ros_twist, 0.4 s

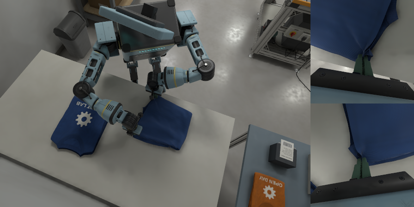R 580 -206 20, 4 3 -100, 59 80 5, 2. L 358 -9 21, 7 10 -99, -60 -79 -12, 3. Base. Camera 915 -196 1159, -40 14 -91, 24 97 4

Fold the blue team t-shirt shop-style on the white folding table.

right_twist: {linear: {x: -0.036, y: -0.066, z: 0.000}, angular: {x: 0.01, y: 0.01, z: 0.00}}
right_gripper: {position: 0.000}
left_twist: {linear: {x: -0.033, y: -0.067, z: 0.001}, angular: {x: -0.04, y: 0.03, z: 0.00}}
left_gripper: {position: 0.000}
cmd_vel: {linear: {x: 0.000, y: 0.000}, angular: {z: 0.000}}
